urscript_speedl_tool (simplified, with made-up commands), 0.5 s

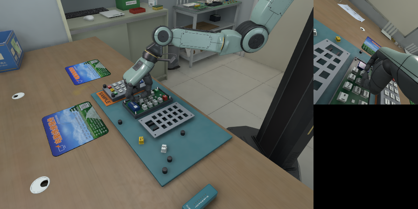R -83 473 634, 0 100 0, -85 0 -52, 1, tips 22 40 129, 24 68 131, 8 54 77, -14 52 68. Base. Camera 522, -2 62 78, 100 2 0

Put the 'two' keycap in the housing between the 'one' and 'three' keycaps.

speedl(in_tool([0.001, 0.001, 0.008, -0.07, 0.07, 0.01]), a=5)
rq_move(255)
set_thumb([0.000, 0.000, 0.000])
set_index([0.000, 0.000, 0.000])
set_middle([0.000, 0.000, 0.000])
set_ring([0.000, 0.000, 0.000])
set_base([0.000, 0.000, 0.000])
